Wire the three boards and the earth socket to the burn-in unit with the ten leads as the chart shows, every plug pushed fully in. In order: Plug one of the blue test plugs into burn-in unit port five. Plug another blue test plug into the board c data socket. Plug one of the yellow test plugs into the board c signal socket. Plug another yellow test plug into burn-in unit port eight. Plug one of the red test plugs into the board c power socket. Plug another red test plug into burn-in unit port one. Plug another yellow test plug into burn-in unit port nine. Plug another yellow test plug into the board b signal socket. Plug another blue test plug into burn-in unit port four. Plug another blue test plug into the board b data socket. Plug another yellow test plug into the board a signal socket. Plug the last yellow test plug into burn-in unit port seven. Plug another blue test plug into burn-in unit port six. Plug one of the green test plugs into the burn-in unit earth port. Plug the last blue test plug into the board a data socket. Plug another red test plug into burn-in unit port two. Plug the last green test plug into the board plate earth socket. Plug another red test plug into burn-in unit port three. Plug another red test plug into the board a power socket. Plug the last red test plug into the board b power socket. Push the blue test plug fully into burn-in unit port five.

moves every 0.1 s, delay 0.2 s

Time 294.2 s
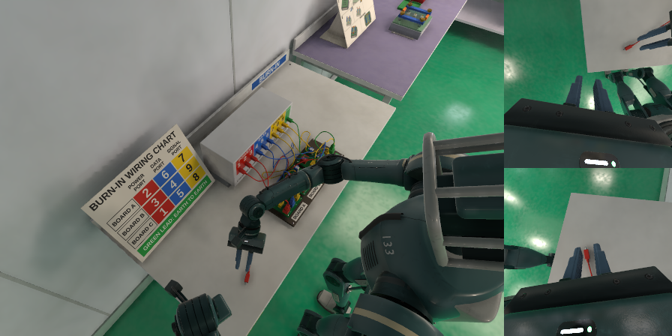C556 R497743312485579440403500524022e570698382 L479694269495600507583500555022e513662200

R500509500
hold
hold
hold
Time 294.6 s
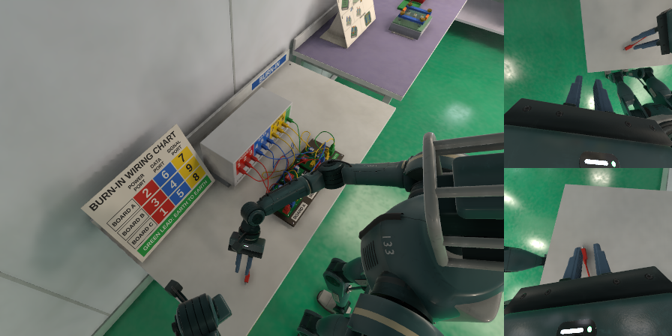C556 R497750312484579440403500525022e572702379 L479694269495600507583500555022e513662200

hold
R505506499
R509512497
R510519497
R508522497
R505523499
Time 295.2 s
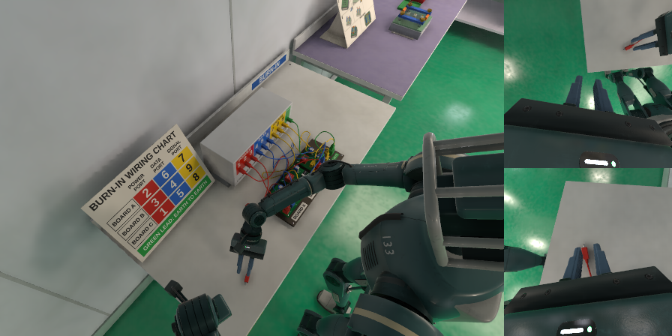C556 R499752312484579441403500525022e573704380 L479694269495600507583500555022e513662200

R502518500
R501512500
R500507500
hold
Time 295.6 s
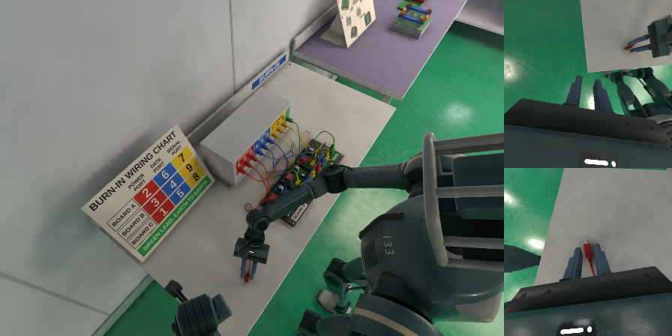C556 R501761311484579440403500525022e575708378 L479694269495600507583500555022e513662200

hold
hold
R500500499500500500478
hold
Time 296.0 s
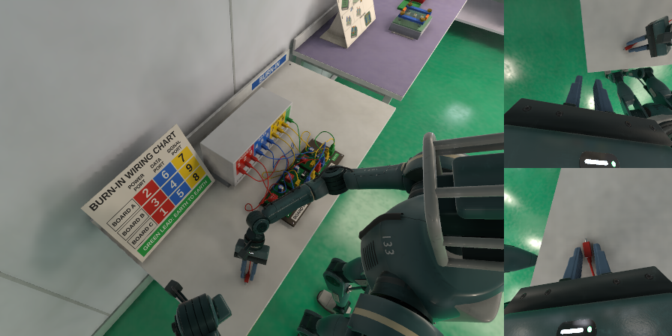C556 R501763311484579441403500525022e575708377 L479694269495600507583500555022e513662200

R500500500
hold
hold
hold
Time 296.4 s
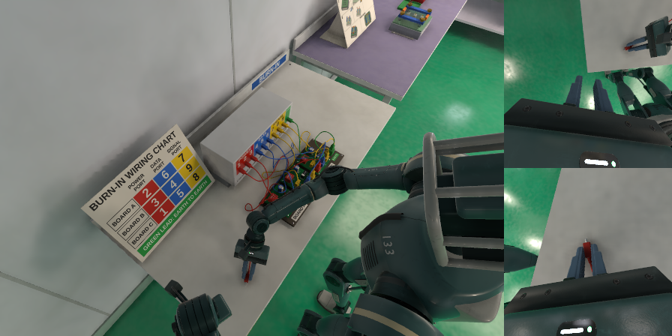C556 R501763311484579440403500525013e575708377 L479694269495600507583500555022e513662200

R500491501
R500479501
R501462504501499500500e495483516
R503449509501498500500
R504441516501496500500
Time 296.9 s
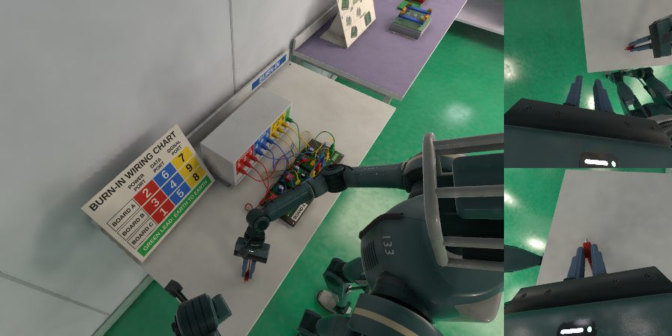C556 R501759311484579440403500525013e575707379 L479694269495600507583500555022e513662200

R505441522502495499500
R506443529504493498500
R508447535505491498500
R510453543508490499500
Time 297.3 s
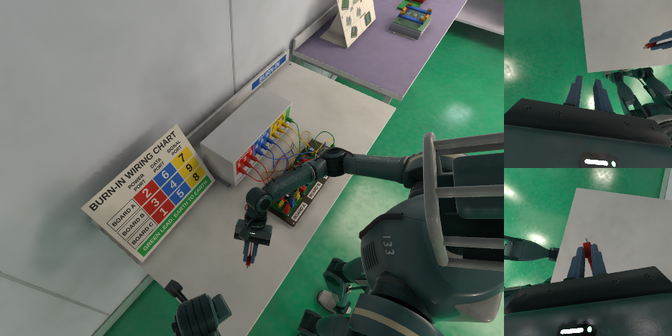C556 R503733319488581442402499520013e573697388 L479694269495600507583500555022e513662200

R512459549511489499500e502464523
R514466555514488499500
R516472559517488499500
R518479561520487500500
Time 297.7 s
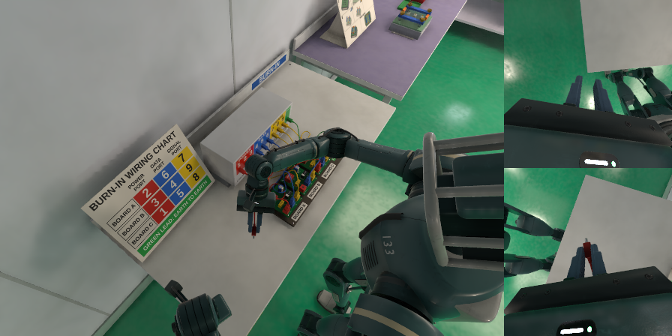C556 R506715335495586450400499508013e573684397 L479694269495600507583500555022e513662200

R520484562522487501500
R523489561524487502500e520474523
R525492560526487503500e525468525
R528496558528486505500e530471525
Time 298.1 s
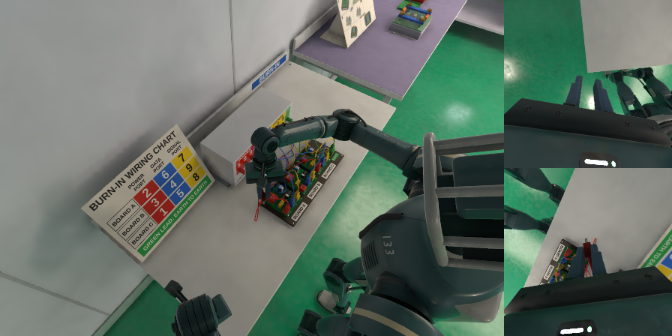C556 R515705363502598479401499487013e577671406 L479694269495600507583500555022e513662200

R531500554528487507500e536482526
R534506548528487509500
R537512541528488510500
R539520531528489511500
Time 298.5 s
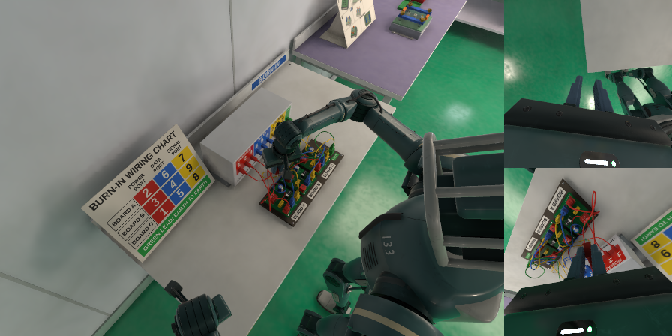C556 R528704386493598519405499467013e590661417 L479694269495600507583500555022e513662200

R540527521526489512500
R540535510523490511500
R538541502519492511500
R532547496516494510500
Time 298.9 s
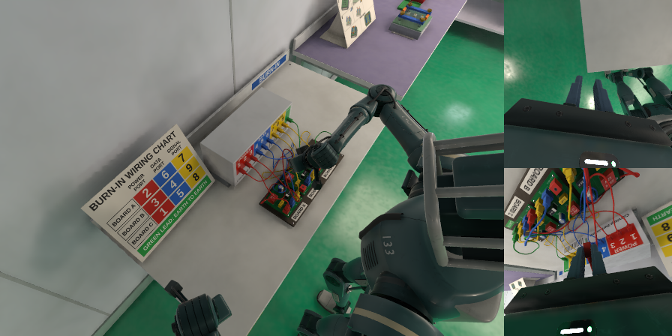C556 R544714398471581551413500452013e608663425 L479694269495600507583500555022e513662200

R525550494513495508500
R515547495508496506500
R507541499505498504500
R502530501
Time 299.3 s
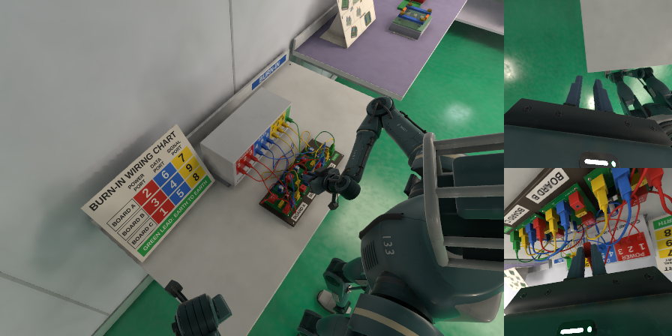C556 R557734397457564564417501444013e615676425 L479694269495600507583500555022e513662200

R499519501
R499508501500499500500
hold
hold
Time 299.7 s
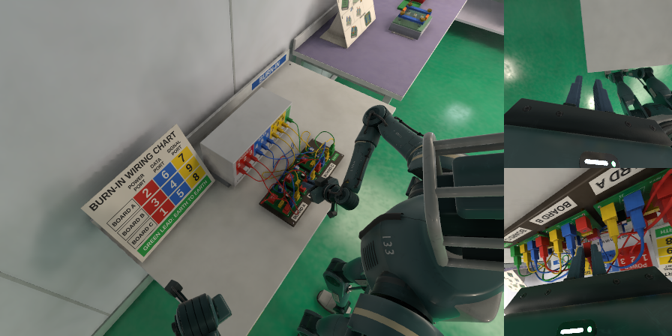C556 R558745397455561565418500443013e615684423 L479694269495600507583500555022e513662200

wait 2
R500501500
R500504501
R500506501
R500506500
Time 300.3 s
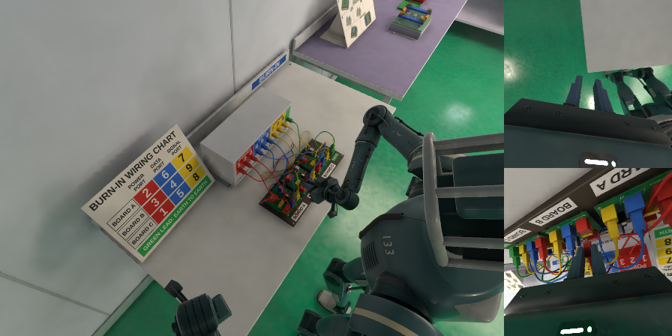C556 R558745397454561565418500443013e615684423 L479694269495600507583500555022e513662200

R500505500
R499505500
R499505500
R500505500499500500500
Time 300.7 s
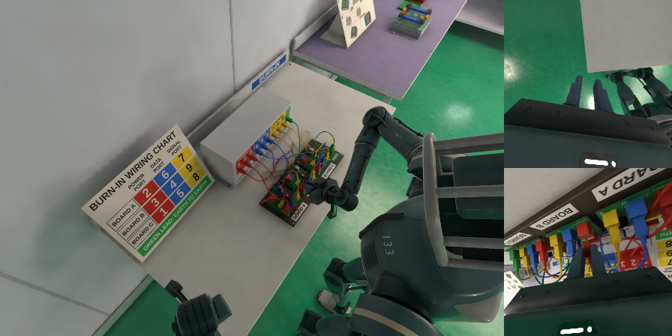C556 R558748397455561565418500443013e615685423 L479694269495600507583500555022e513662200

R500507501
R500508500
R500509500499500499500
R500510500498500498500
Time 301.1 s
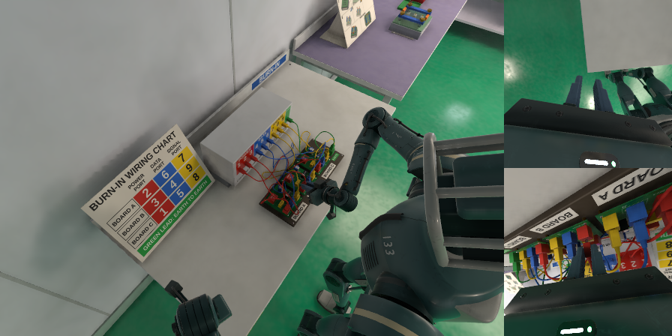C556 R558749397454561565418500442013e615685422 L479694269495600507583500555022e513662200

R500511501
R500510500
hold
R500509501
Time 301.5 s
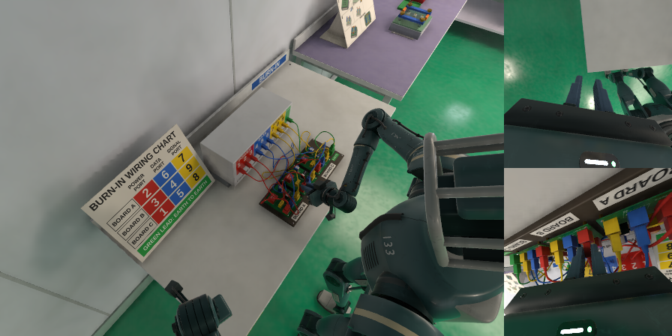C556 R558751397455561565418500443013e614686422 L479694269495600507583500555022e513662200

hold
hold
R500504500
R500500500498500498510
R501499500498500499509
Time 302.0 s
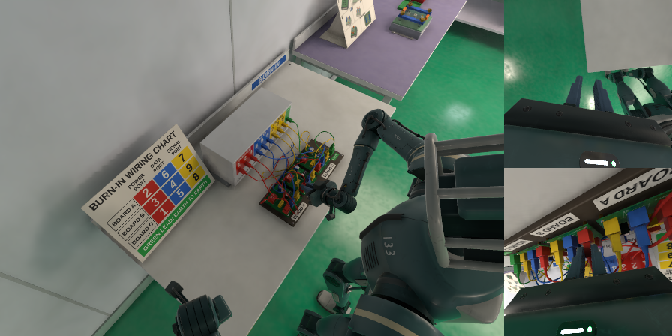C556 R558751397455560566418500443013e614687422 L479694269495600507583500555022e513662200

hold
hold
R500499499
R502493496
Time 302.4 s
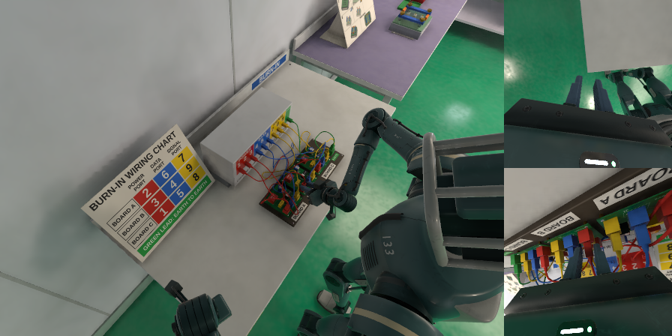C556 R558750397455562564418500443022e615686422 L479694269495600507583500555022e513662200

R504483492499501499500
R504467490496505498500
R501454492494509496500
R493449501490515494500
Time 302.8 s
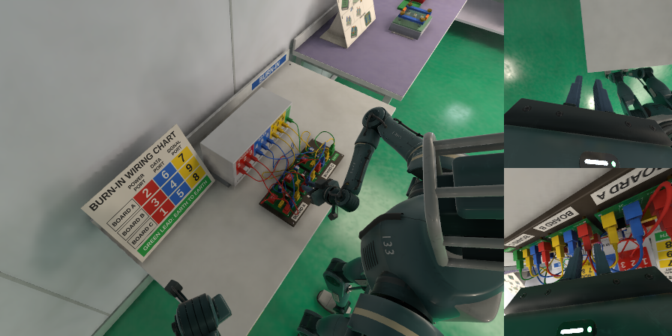C556 R559747395456563564418500443022e615685422 L479694269495600507583500555022e513662200

R485451510487520493500e486470504
R481458516484524494500e485459504
R480465518482527495500e486455502
R483473518480530497500e493457502
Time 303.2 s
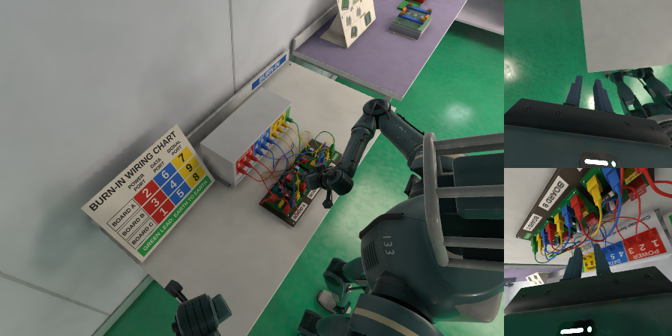C556 R555725396477576561406500465022e611677424 L479694269495600507583500555022e513662200

R485479517479531499500e499470501 Le500501501
R487486517479532501500e504486501
R488491517479532503500
R490495517481533506500
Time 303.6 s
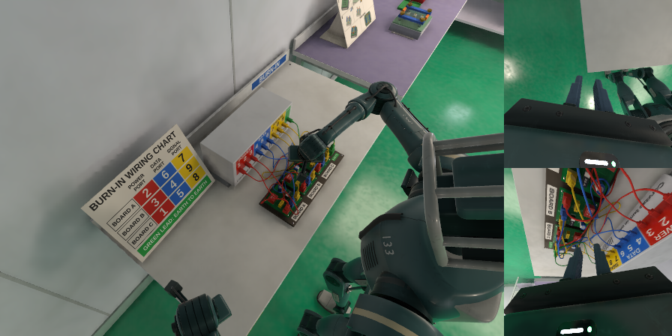C556 R548714404503591540400499509022e607660425 L479694269495600507583500555022e513662200

R490497516482533508500
R490499516484533510500
R489499518485533511500
R488500518487534513500
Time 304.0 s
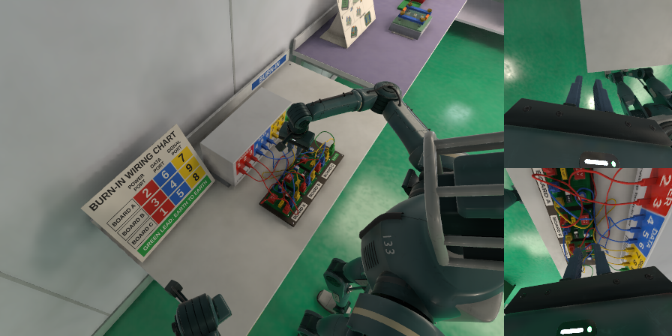C556 R543711411506599511416499555022e611661426 L479694269495600507583500555022e513661200

R486500519489534515500
R485501519492534515500
R484502521494534516500
R483503521496534516500
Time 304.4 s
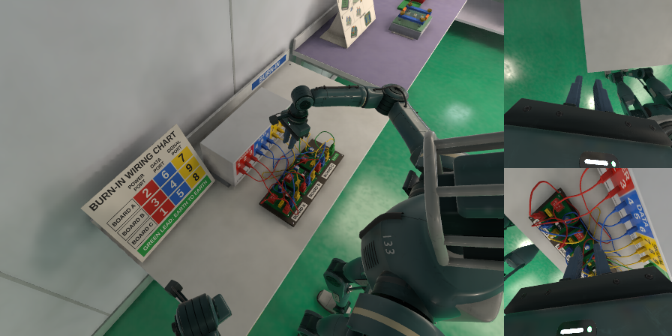C556 R538711419487599494454500589022e618664427 L479694269495600507583500555022e513661200

R483505521498535516500
R482507521500535515500
R482511521501536513500
R483520520502536511500
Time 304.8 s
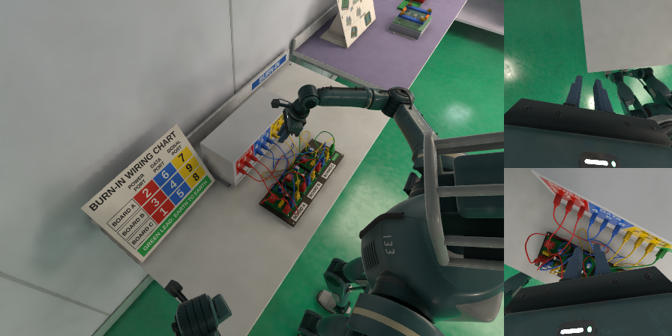C556 R532713426466594500497499600022e625667428 L479694269495600507583500555022e513661200

R484529517502534508500
R488535512502526505500e486512497
R493536507502517502500
R498528504501509501500
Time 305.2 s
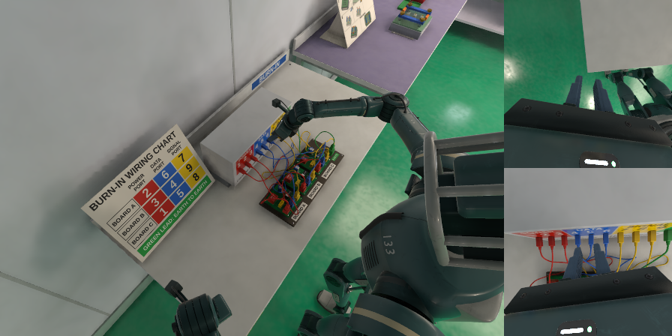C556 R525721435457588522546500589022e623672427 L479694269495600507583500555022e513661200

R499518501
R500509501
hold
hold
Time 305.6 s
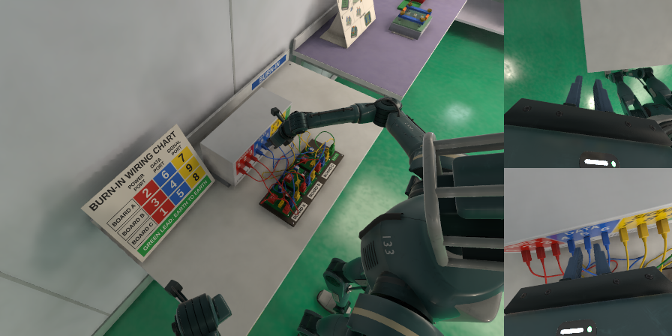C556 R523733437460586530560500580022e619676426 L479694269495600507583500555022e512662200

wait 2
R499502500
R498505501500501499500
R496509502
R494511504
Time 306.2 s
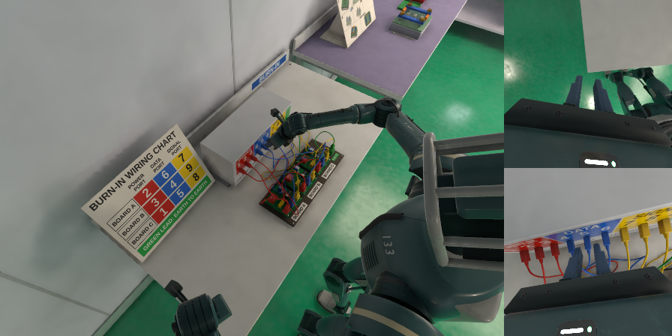C556 R523734437460586530560500580022e619677426 L479694269495600507583500555022e512662200

R494512504
R495512504
R496511503
R497509502
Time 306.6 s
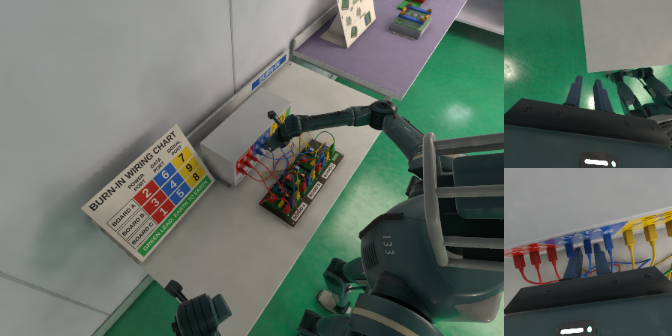C556 R520738438461587531561499579022e616679425 L479694269495600507583500555022e513662200

R498506501
R499504501
hold
hold
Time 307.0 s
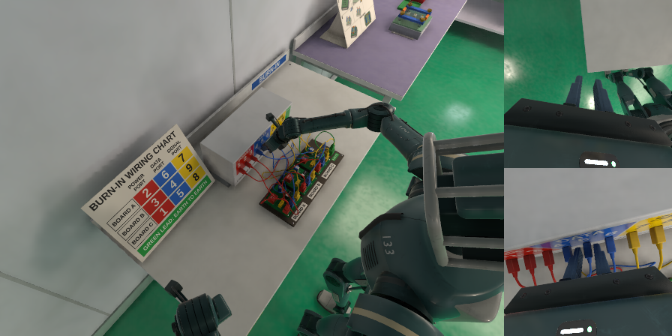C556 R519742439461587531561499580022e614680424 L479694269495600507583500555022e513662200

R500500500500500501478
hold
hold
hold
